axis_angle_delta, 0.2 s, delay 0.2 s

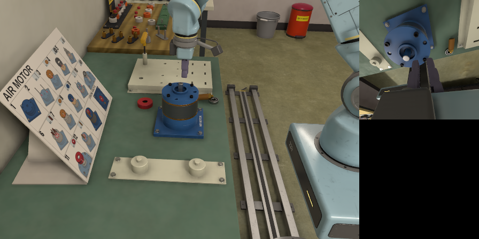R 483 -217 145, 0 0 -100, -9 -100 0, 15. Base. Camera 463 624 574, 3 -81 -58, -100 -5 2

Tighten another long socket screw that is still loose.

position: -2.4 -0.3 -0.2; rotation: 0.00 0.00 1.00 53.1
base: 0.0 0.0 0.0
